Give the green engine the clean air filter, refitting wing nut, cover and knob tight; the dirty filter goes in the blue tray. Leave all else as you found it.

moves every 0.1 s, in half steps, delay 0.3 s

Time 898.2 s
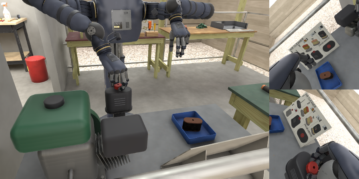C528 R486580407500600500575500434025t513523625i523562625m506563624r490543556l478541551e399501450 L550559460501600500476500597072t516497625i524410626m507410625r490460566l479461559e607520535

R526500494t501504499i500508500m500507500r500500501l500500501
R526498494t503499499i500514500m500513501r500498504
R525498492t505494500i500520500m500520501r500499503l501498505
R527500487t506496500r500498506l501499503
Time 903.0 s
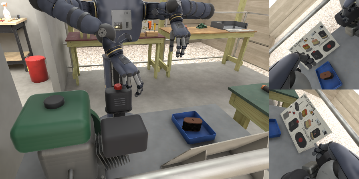C528 R497580400500600500575500434059t517515624i524589625m507589625r490540566l478539560e409505446 L551559459501600500476500597072t516497625i524410626m507410625r490460566l479461559e607520535

R483502494t495483499
R484504498t498482499
R486504501t501481499e492496503
R486502505t505482498
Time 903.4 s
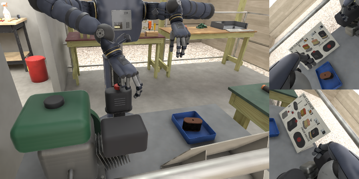C528 R496579397500600500575500434061t508513624i524589625m507589625r490540566l478539560e408505446 L551559459501600500476500597072t516497625i524410626m507410625r490460566l479461559e607520535

R489500507t508486499
R491500507t510491499
R493498509t510496500
R497498510t510499500
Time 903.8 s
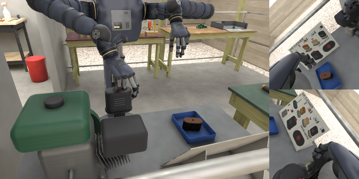C528 R492580397500600500575500434077t507498623i524589625m507589625r490540566l478539560e406505447 L550559459501600500476500597072t516497625i524410626m507410625r490460566l479461559e607520535

R497498510t509502501
R499498512t509504501
R499498512t508506501
R501498514t507506501
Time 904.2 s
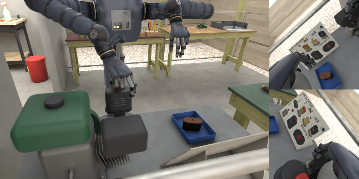C528 R490580398500600500575500434080t513495623i524589625m507589625r490540566l478539560e404505447 L550559459501600500476500597072t516497625i524410626m507410625r490460566l479461559e607520535

R505498514t507506501
R507498513t507506500
R509498513t506507500
R513498511t506508500
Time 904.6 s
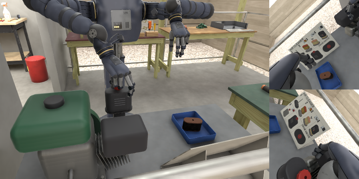C528 R490580400500600500575500434076t515498624i524589625m507589625r490540566l478539560e403505447 L550559459501600500476500597072t516497625i524410626m507410625r490460566l479461559e607520535

R515498509t505508501
hold
Rt504509501
Rt502511501
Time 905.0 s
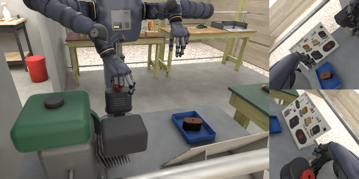C528 R490580403500600500575500434075t517500624i524589625m507589625r490540566l478539560e403504448 L550559459501600500476500597072t516497625i524410626m507410625r490460566l479461559e607520535

Rt500512501
Rt499513500
R506498497t498513500
R510498499t497513500
